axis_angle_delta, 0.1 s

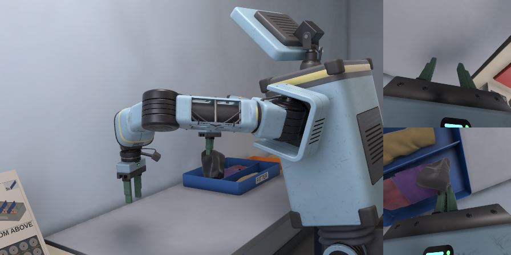R 624 -246 152, -1 16 -99, 10 98 15, 3. L 499 369 134, 0 0 -100, -28 96 0, 51. Base. Camera -451 1272 534, 60 -78 -14, -79 -60 -5

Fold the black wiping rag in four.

right position: -0.2 3.0 2.9; rotation: -0.90 0.01 0.43 2.5; gripper: 0.4
left position: 0.0 0.0 0.0
base: 0.0 0.0 0.0
